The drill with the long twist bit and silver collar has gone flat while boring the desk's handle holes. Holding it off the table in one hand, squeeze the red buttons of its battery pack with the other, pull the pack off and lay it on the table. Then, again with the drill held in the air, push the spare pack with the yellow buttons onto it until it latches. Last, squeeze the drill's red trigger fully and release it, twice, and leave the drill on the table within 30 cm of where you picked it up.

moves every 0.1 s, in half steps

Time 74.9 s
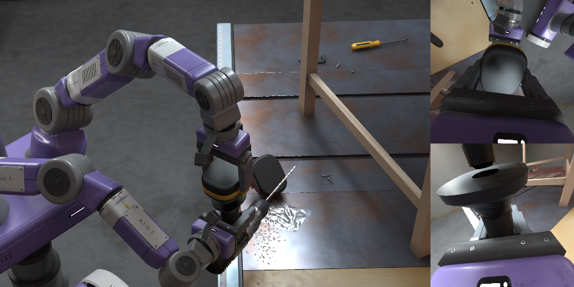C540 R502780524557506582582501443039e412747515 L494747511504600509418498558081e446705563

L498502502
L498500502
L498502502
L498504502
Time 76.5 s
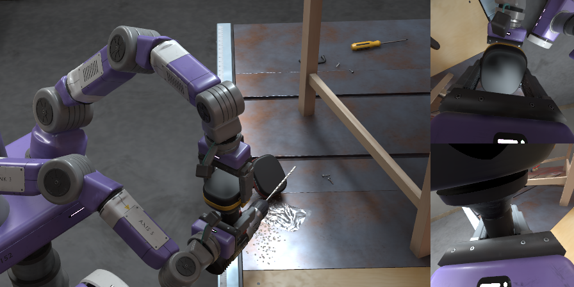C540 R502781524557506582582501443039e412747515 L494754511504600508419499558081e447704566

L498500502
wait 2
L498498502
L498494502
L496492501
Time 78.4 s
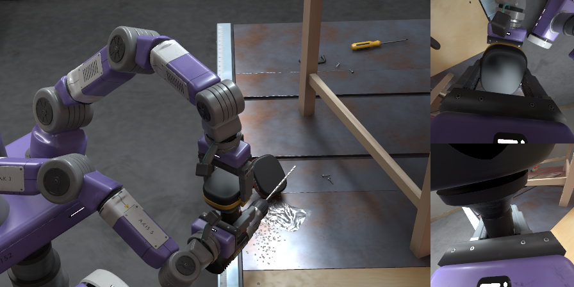C540 R502780524557506582582501443039e412747515 L494754511504600508419499558081e446704566

hold
hold
hold
hold
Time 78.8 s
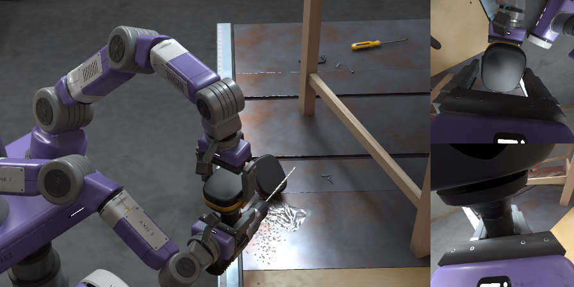C540 R502781524557506582582501443039e412748515 L494753511504600508419499558093e446704566

hold
L499500504
L506494515502500500500
L516488530
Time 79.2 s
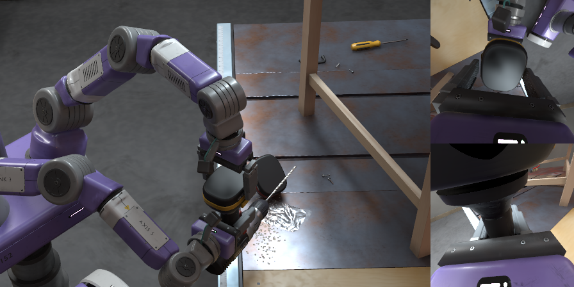C540 R502781524557505582582501443039e412747515 L495752513504600509419498558093e447704566

L530486550498500502500
L538490564493500505500
L535504569485500510500
L524520564478500515500
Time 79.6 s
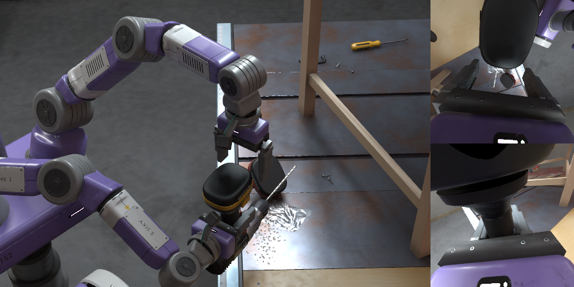C540 R502781524557505582582501443039e412747515 L503752526499600501419498558093e449703575

L511530554473498519500
L501536540471500520500
L498536534471500522500
L496536532471500522500
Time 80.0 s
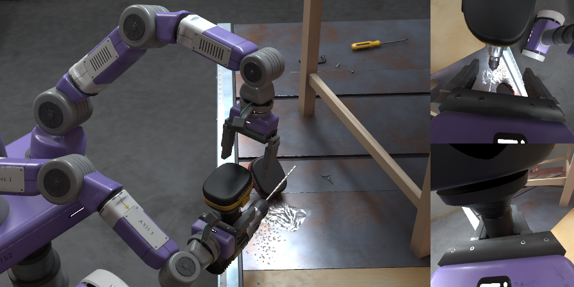C540 R502780524557505582582501443039e412747515 L504760535483597480419498558093e451703588

L492538527469500520500
L487540521469500520500
L483542510471498520500
L478544499471498520500
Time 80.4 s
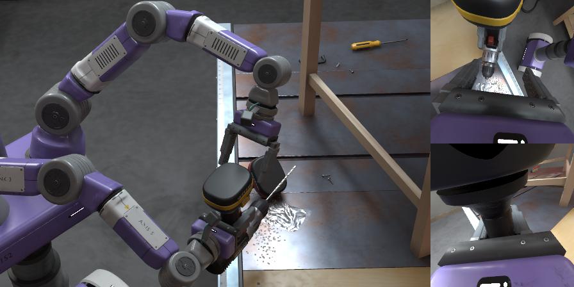C540 R502780524557505582582501443039e412747515 L501769538469586459419499558093e454705596

L473546492471500520500
L469546488471500520500
L468546482471500520500e523534527
L467542477475500519500
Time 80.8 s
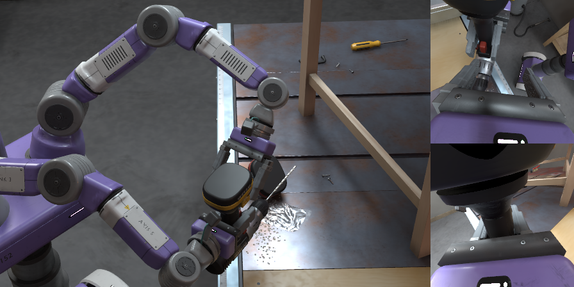C540 R502780524557505582582501443039e412747515 L495780535457570443419499559093e458711602

L467526472484500512500
L470512466
L470504464
L472502468
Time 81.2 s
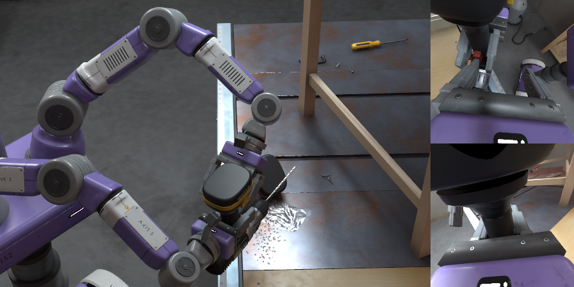C540 R502781524557505582582501443039e412747515 L489783528455566439419498558093e459713602

L474502470
L476502471
L477500475
hold
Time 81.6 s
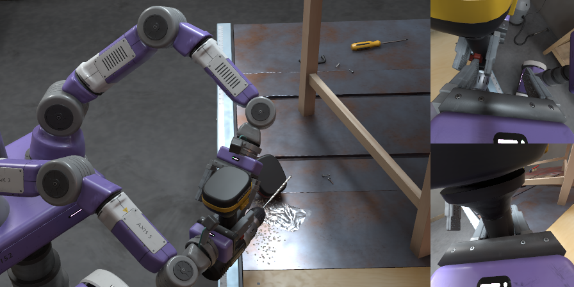C540 R502781522558505582582501442039e411747514 L488783525457567439417499556094e458711601

hold
L483496488
hold
hold
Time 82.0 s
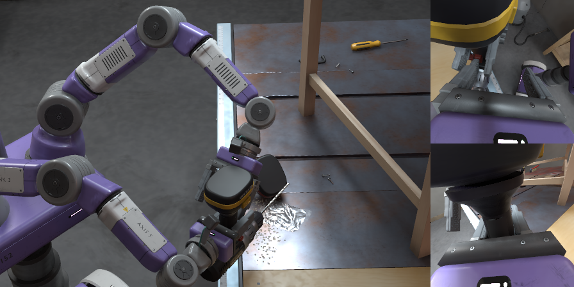C540 R502781522557506582582501442039e411747514 L488783525458567439417498556094e458711601

L490496497
L497494508
L507494521
L516494530
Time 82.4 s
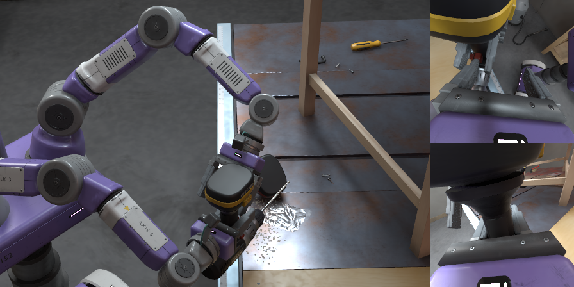C540 R502780524557505582582501443039e412747514 L490783529456566439418498557093e459712602

L517494526498504500500
L513496522
hold
hold
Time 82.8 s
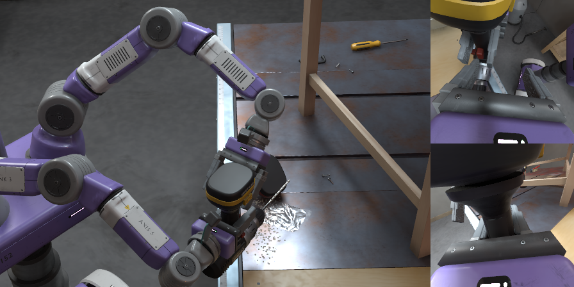C540 R502780524557505582582501443039e412747515 L492782532455565439419499558093e459713603

L489500491
L481502477
L476502471
L476502471
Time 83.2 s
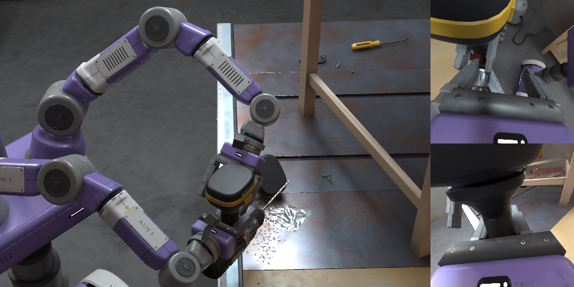C540 R502781524557505582582501443039e412747514 L489783527456566439418499558094e459712602

L477502473
L479500477
L480500481
hold
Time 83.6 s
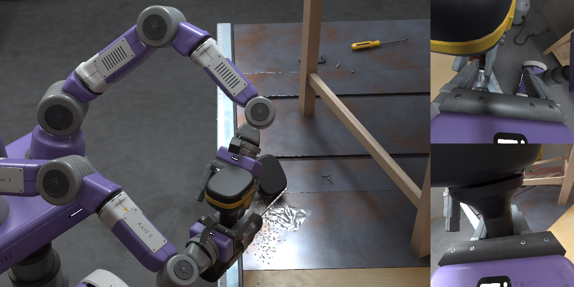C540 R502781522557506582582501442039e411747514 L488783525458566438417499556094e458711601

hold
hold
R504496517500498498500
R504490515
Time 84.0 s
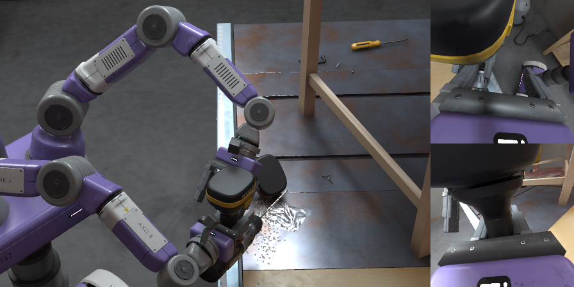C540 R502781523557505582582500443039e412748514 L487783525458566438417499556094e458711601

L496496503
L506494517
L516494532
L525490542
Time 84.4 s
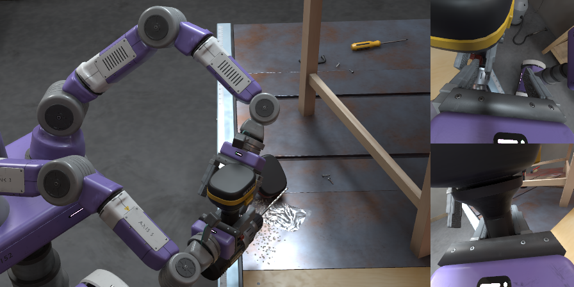C540 R502780524557505582582500443039e412748514 L490782529456566439418499558093e459712602

L534476549
L535460555e502504518
R498492502501502504500 L528446566504502497500e487488521
R502494502505506511500 L516440577511500491500e471470520
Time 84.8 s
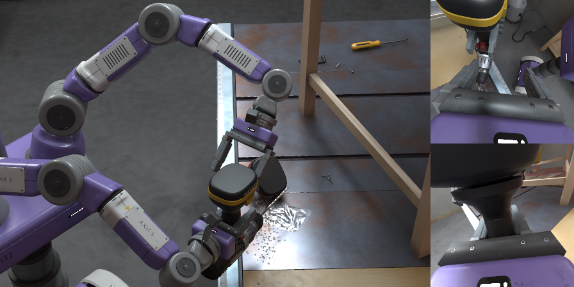C540 R503781524558505582582503442039e412748514 L497773542456568441419499559093e458712605

R506494503512508518500 L499438585518500486500
R508492501517510520500 L484442589522500485500
R510494501519512523500 L478446588524502483500
R512496502521512525500 L479452584524502483500
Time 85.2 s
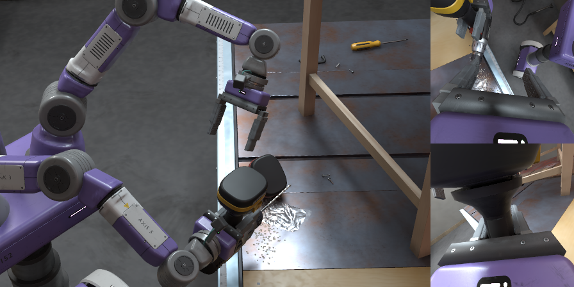C540 R505781525563503577575524438039e412746516 L495761561465581453419499558093e446700609

R512494504523512527500 L481460568520500486500
R512494502523512525500 L486472549515500490500
R512494502523512523500 L490484527
R512496502525512523500 L496494512504500499500
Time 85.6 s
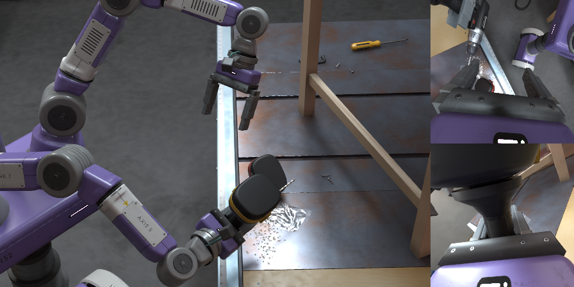C540 R508781525570501572562549439039e412744517 L492756570471587461419499558093e437694610

R514494504525510523500
R512494502525510523500
R512492502525510523500
R510492501525510522500
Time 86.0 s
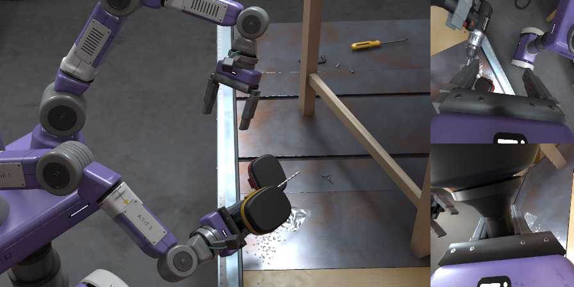C540 R511781525575499566547571448039e411743518 L493756570471587461419498558093e437694610

R512492504525510522500
R512496502527510522500
R512494502528510520500
R510494501528510520500
